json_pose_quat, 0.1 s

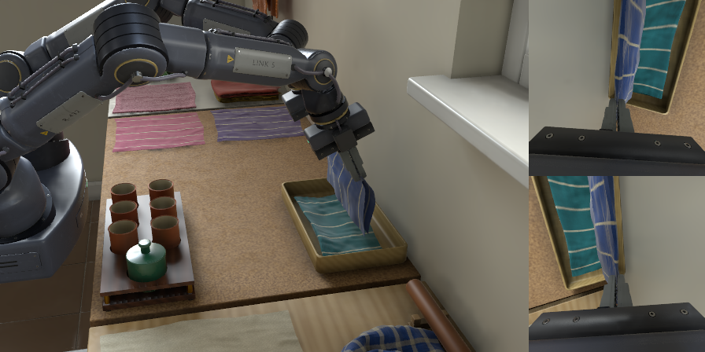R 699 -221 176, 42 0 -91, 91 0 42, 2. L 699 -37 176, 41 0 -91, -91 0 -41, 2. Base. Camera 349 -1168 676, 16 88 -45, 98 -19 -1
{"right": {"position": [0.699, -0.221, 0.176], "rotation": [0.151, 0.689, 0.692, 0.153], "gripper": 0.002}, "left": {"position": [0.699, -0.037, 0.176], "rotation": [0.149, -0.691, 0.691, -0.150], "gripper": 0.002}, "base": [0.000, 0.000, 0.000]}

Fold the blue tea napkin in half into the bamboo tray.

{"right": {"position": [0.723, -0.223, 0.170], "rotation": [0.187, 0.681, 0.683, 0.187], "gripper": 0.005}, "left": {"position": [0.722, -0.038, 0.170], "rotation": [0.190, -0.681, 0.682, -0.188], "gripper": 0.005}}
